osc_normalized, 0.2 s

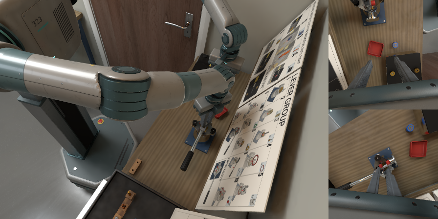R 696 -19 149, -1 0 -100, 73 68 0, 18. L 715 181 166, 0 0 -100, -98 20 0, 70. Base. Camera 661 -497 903, -16 54 -83, 96 29 0

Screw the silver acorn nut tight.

[0.002, 0.002, -0.001, -0.007, 0.000, -0.648, 0.77, 0.000, 0.000, 0.000, 0.000, 0.000, 0.000, -0.09, 0.000, 0.000, 0.000]
